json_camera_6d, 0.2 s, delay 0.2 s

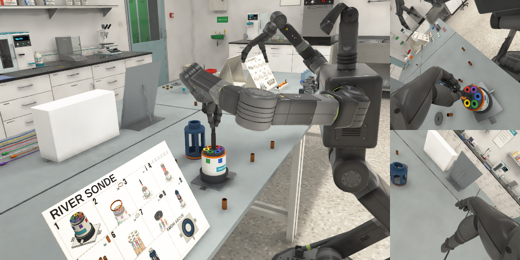R 307 -355 1635, 3 94 34, -96 -7 28, 96, tips 15 -12 123, 21 106 124, 4 106 125, -13 107 122, -28 104 102. L 68 -23 1195, 2 94 35, -54 30 -78, 5, tips 17 -38 124, 23 -57 125, 5 -58 126, -10 -42 56, -22 -42 51. Base. Camera 626, -3 -94 -34
{"right": {"position": [0.307, -0.355, 1.635], "rotation": [-0.282, 0.338, -0.898, -0.959, -0.066, 0.276], "gripper": 0.096, "thumb": [0.015, -0.012, 0.123], "index": [0.021, 0.106, 0.124], "middle": [0.004, 0.106, 0.125], "ring": [-0.013, 0.107, 0.122], "little": [-0.028, 0.104, 0.102]}, "left": {"position": [0.068, -0.023, 1.195], "rotation": [0.838, 0.170, -0.518, -0.544, 0.303, -0.782], "gripper": 0.005, "thumb": [0.017, -0.038, 0.124], "index": [0.023, -0.057, 0.125], "middle": [0.005, -0.058, 0.126], "ring": [-0.010, -0.042, 0.056], "little": [-0.022, -0.042, 0.051]}, "base": [0.000, 0.000, 0.000]}

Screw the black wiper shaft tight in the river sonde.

{"right": {"position": [0.307, -0.355, 1.636], "rotation": [-0.281, 0.338, -0.898, -0.959, -0.065, 0.276], "gripper": 0.096, "thumb": [0.015, -0.012, 0.123], "index": [0.021, 0.106, 0.124], "middle": [0.004, 0.106, 0.125], "ring": [-0.013, 0.107, 0.122], "little": [-0.028, 0.104, 0.102]}, "left": {"position": [0.067, -0.024, 1.198], "rotation": [0.315, 0.313, -0.896, -0.948, 0.141, -0.284], "gripper": 0.000, "thumb": [0.013, -0.053, 0.118], "index": [0.023, -0.051, 0.122], "middle": [0.005, -0.050, 0.121], "ring": [-0.010, -0.044, 0.055], "little": [-0.021, -0.041, 0.052]}, "base": [0.000, 0.000, 0.000]}
